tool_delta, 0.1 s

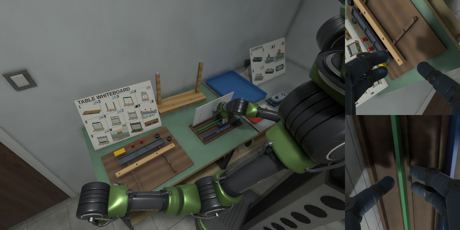R 296 826 722, -9 99 14, 51 17 -84, 20, tips 0 -19 145, 12 18 146, -12 18 146. L -195 695 224, 10 79 61, -29 61 -74, 37, tips 0 28 145, 12 -27 146, -12 -27 146. Base. Camera 874, 1 73 68, 100 -1 0

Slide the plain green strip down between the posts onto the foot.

R500499506494500500492t500504500i500495500m500496500 L500500500500500500501t500500500i500500500m500500500 B500500500
